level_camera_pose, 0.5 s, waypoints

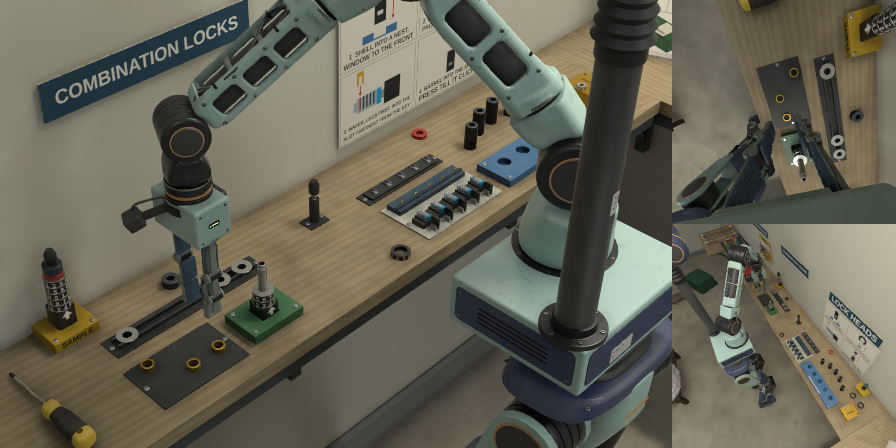R -193 1027 1195, 1 100 1, -71 0 71, 35. Base. Camera 1154, 0 60 80, 100 0 0
R452757549501600501429500571035 B500500500

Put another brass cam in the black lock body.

R447770544501600501429500571035
